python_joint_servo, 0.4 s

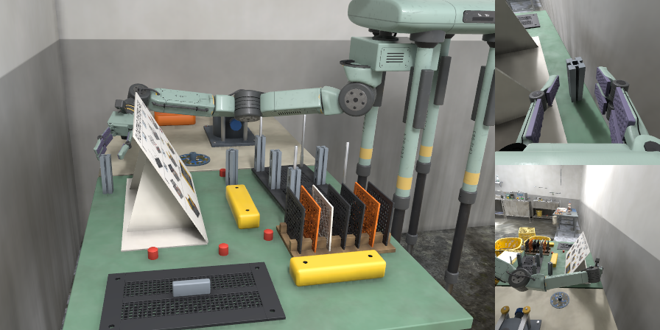R joints 30 78 -62 43 -61 69 -69, 987 69 105, 32 84 -44, 94 -35 1, 54. Torso joints 597. Base. Camera 867 1372 549, -19 -92 -35, -98 20 2
arm.servo_j([0.526, 1.355, -1.082, 0.747, -1.070, 1.210, -1.206])
arm.gripper.move(0.054)
torso.move(0.597)
base.move(0.000, 0.000, 0.000)

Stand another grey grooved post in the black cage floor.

arm.servo_j([0.491, 1.359, -1.079, 0.705, -1.065, 1.214, -1.218])
